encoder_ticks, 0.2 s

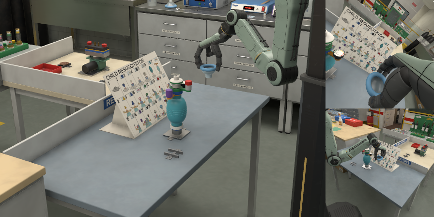R joints 15 -3 126 15 -88 -22, 509 -44 259, 0 -1 -100, 98 19 0, 71, tips 19 10 149, 31 101 150, 8 101 150, -14 52 68. Torso joints 771. Base. Camera -982 1617 994, 68 -62 -39, -68 -73 -2
2221,2013,3477,2219,1041,1797,71,19,10,149,31,101,150,8,101,150,-14,52,68,771,0,0,2048

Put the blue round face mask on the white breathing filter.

2133,2016,3526,2174,1005,1881,56,20,26,148,30,91,150,8,93,149,-14,52,68,771,0,0,2048
